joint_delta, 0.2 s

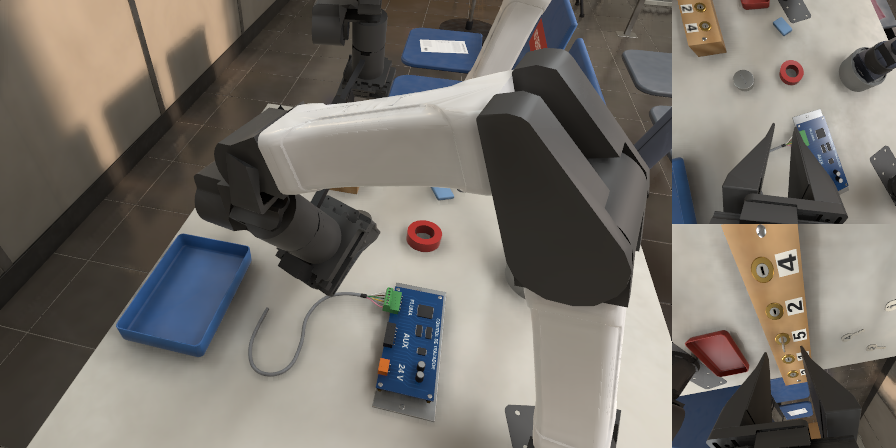R joints -4 -12 125 67 102 98, 278 -307 873, -2 -20 -98, 98 -21 2, 42. L joints 29 19 96 75 55 79, 269 31 923, -40 -43 -81, -78 62 5, 24. Camera 291 458 1343, 3 -72 -70, -100 -5 1

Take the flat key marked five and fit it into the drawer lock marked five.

R498406499530499499503
